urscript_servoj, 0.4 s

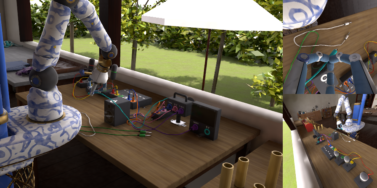R joints 59 13 55 136 20 46 -60, 340 66 939, -9 43 -90, 76 61 22, 1, tips 0 -10 133, 5 3 130, -8 6 133. Torso joints 514. Base. Camera -416 -1059 1376, 67 68 -31, 72 -69 5
servoj([1.0315, 0.2241, 0.9656, 2.3653, 0.3491, 0.8015, -1.0502])
rq_move(253)
set_thumb([0.000, -0.010, 0.133])
set_index([0.005, 0.003, 0.130])
set_middle([-0.008, 0.006, 0.133])
set_torso([0.514])
set_base([0.000, 0.000, 0.0000])

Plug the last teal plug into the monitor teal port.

servoj([1.2041, -0.0640, 0.8882, 2.2451, 0.4428, 1.0926, -1.1081])
rq_move(255)
set_thumb([0.000, -0.001, 0.126])
set_index([-0.001, -0.001, 0.125])
set_middle([0.003, -0.002, 0.124])
set_base([0.000, 0.000, 0.0001])
